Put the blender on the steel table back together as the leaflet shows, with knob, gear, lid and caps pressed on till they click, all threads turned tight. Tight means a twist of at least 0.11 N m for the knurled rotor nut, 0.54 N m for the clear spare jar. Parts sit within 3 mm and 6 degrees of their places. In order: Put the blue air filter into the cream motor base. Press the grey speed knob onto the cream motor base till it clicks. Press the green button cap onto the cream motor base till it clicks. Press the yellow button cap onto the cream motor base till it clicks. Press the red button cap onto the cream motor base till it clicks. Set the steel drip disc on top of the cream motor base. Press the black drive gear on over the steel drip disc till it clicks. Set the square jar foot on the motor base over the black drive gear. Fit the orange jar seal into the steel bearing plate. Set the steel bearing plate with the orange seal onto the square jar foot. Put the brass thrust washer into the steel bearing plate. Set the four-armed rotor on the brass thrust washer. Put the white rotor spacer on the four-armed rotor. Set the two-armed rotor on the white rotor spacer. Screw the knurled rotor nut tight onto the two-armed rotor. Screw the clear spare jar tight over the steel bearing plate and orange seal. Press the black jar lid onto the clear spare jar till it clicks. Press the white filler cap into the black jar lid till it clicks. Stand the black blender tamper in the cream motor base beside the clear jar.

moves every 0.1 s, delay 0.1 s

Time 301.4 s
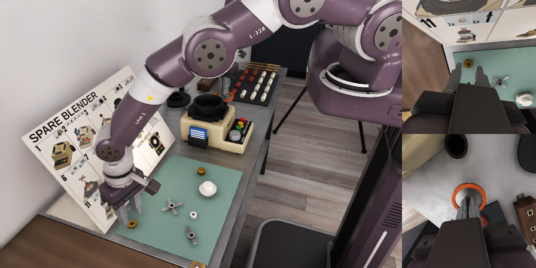C536 R521639511500600501426499568007e543515501 L454650367500600500559500581033e503543373

R489464470499522500500
R489465470499522500500
R488467468499524500500
R487470466499526500500
R485476463499528500500
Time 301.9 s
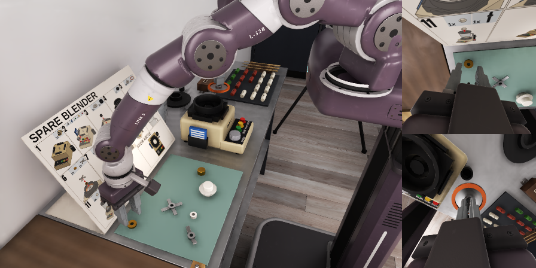C536 R515620495500600500461499592007e544499487 L454650367500600500559500581033e503543373

R485484460499530500500
R484490459499531500500
R484493461499531500500
R487495467500526501500
R491497476500519501500
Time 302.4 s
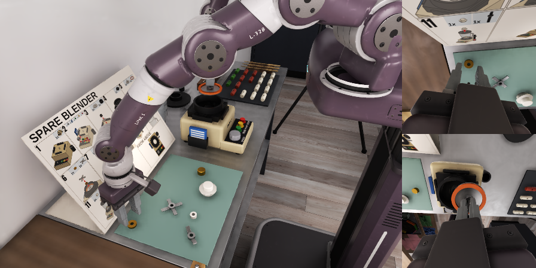C536 R506612474501600500516499599007e543495472 L454650367500600500559500581033e503543373

R495497486499511501500
R499498494499505500500
hold
hold
hold
